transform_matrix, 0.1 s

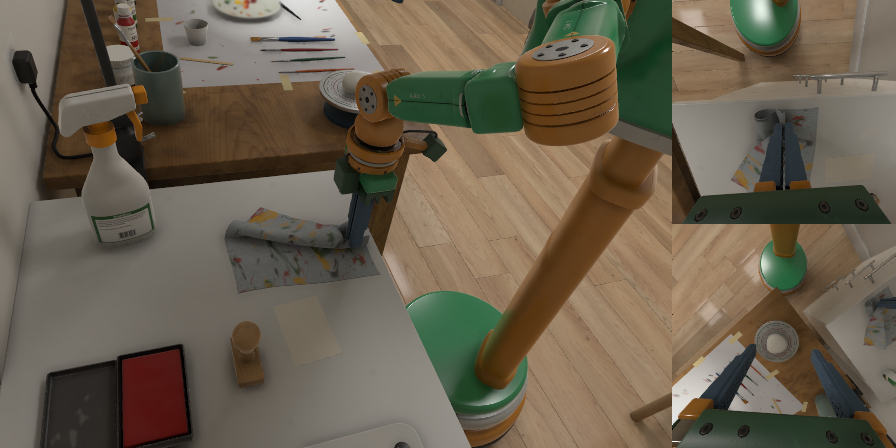R 328 37 1017, 0 0 -100, 0 100 0, 80. L 232 348 778, 1 2 -100, -74 67 0, 2. Camera 78 821 1291, 26 -66 -71, -88 -47 11
right matrix: -1.000 0.000 -0.002 0.328 0.000 1.000 -0.002 0.037 0.002 -0.002 -1.000 1.017; gripper: 0.080
left matrix: -0.674 -0.739 0.009 0.232 -0.738 0.674 0.015 0.348 -0.017 0.004 -1.000 0.778; gripper: 0.002

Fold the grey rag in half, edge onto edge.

right matrix: -1.000 -0.001 -0.002 0.327 -0.001 1.000 -0.002 0.036 0.002 -0.002 -1.000 1.017
left matrix: -0.673 -0.739 0.009 0.234 -0.739 0.673 0.015 0.348 -0.016 0.003 -1.000 0.797; gripper: 0.000
